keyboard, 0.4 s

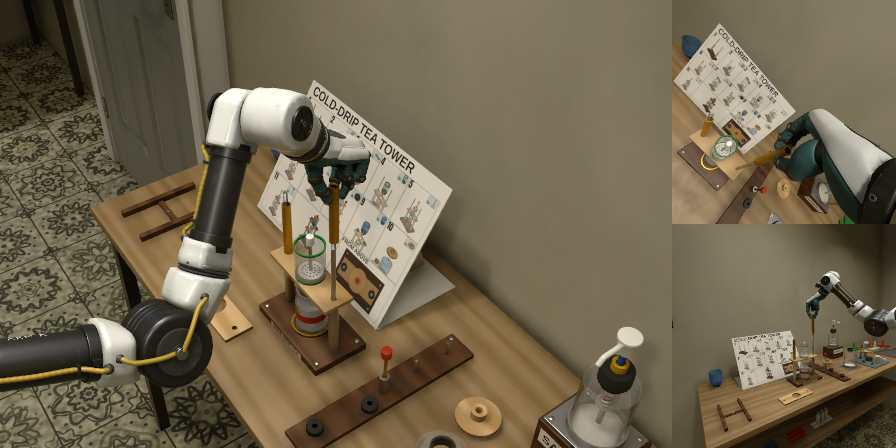R -1 773 923, 6 100 0, 64 -4 77, 6, tips 14 34 124, 23 55 125, 6 56 125, -10 43 56, -22 42 51. Base. Camera 1148, 0 67 74, 100 0 0

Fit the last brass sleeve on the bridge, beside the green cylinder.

> f16 x6
